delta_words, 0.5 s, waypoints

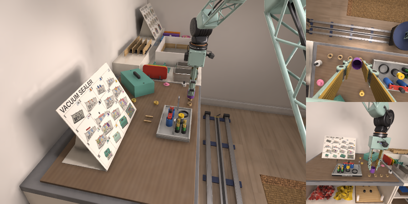R 229 566 1003, 0 100 1, -20 1 -98, 41. Base. Camera 674, 1 55 84, 100 -2 0

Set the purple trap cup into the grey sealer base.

R left 44 up 16 near 120 tipnear 1 close 2 B500500500
